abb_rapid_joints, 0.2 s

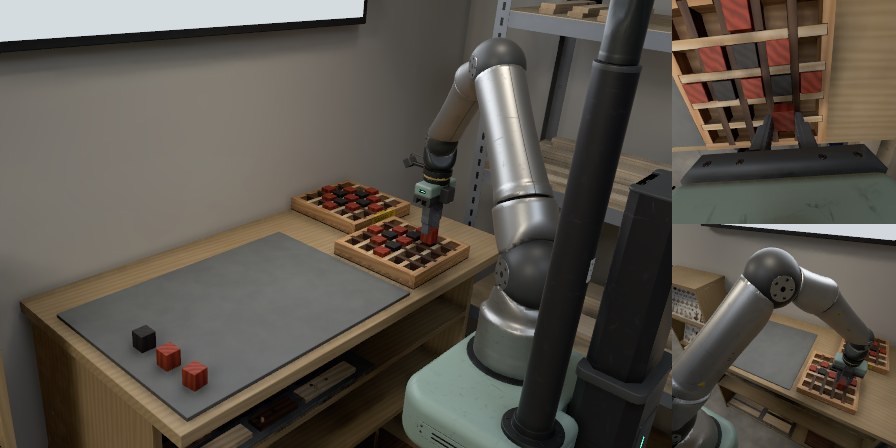R joints 37 38 -4 96 3 47 -43, 461 -352 881, 0 0 -100, 2 -100 0, 30. Torso joints 498. Camera -338 930 1530, 60 -69 -40, -74 -67 6
MoveAbsJ [37.4,37.9,-3.6,95.8,3.1,46.6,-43.3], vmax, fine, tool0;
g_MoveTo 29.7;
Set_torso [498.4];

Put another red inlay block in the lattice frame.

MoveAbsJ [37.3,38.4,-3.5,96.1,3.1,45.8,-43.2], vmax, fine, tool0;
g_MoveTo 0.5;
